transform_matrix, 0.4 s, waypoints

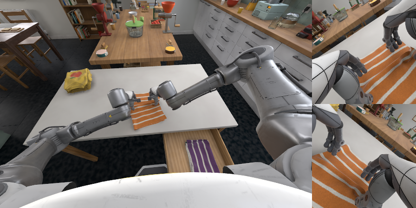R 584 -29 848, -1 8 -100, 97 26 1, 50, tips 13 18 134, 25 84 135, 7 84 135, -11 84 131. L 559 105 854, 1 -9 -100, -100 -1 -1, 54, tips 13 -16 134, 25 -86 136, 7 -85 135, -11 -86 131. Base. Camera 130 -6 1414, 60 -5 -80, -9 -100 0
right matrix: -0.258 0.966 -0.010 0.584 0.962 0.258 0.084 -0.029 0.084 0.012 -0.996 0.848; gripper: 0.050; thumb: 0.013 0.018 0.134; index: 0.025 0.084 0.135; middle: 0.007 0.084 0.135; ring: -0.011 0.084 0.131
left matrix: 0.008 -1.000 0.011 0.559 -0.996 -0.009 -0.088 0.105 0.088 -0.010 -0.996 0.854; gripper: 0.054; thumb: 0.013 -0.016 0.134; index: 0.025 -0.086 0.136; middle: 0.007 -0.085 0.135; ring: -0.011 -0.086 0.131
base: 0.000 0.000 0.000

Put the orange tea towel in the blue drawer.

right matrix: -0.260 0.966 0.000 0.582 0.962 0.259 0.084 -0.030 0.081 0.022 -0.996 0.842; gripper: 0.041; thumb: 0.014 0.025 0.133; index: 0.025 0.081 0.135; ring: -0.011 0.080 0.131
left matrix: 0.008 -1.000 0.011 0.558 -0.996 -0.009 -0.089 0.105 0.089 -0.010 -0.996 0.846; index: 0.026 -0.086 0.136; middle: 0.007 -0.086 0.135; ring: -0.011 -0.087 0.131
base: 0.000 0.000 0.001
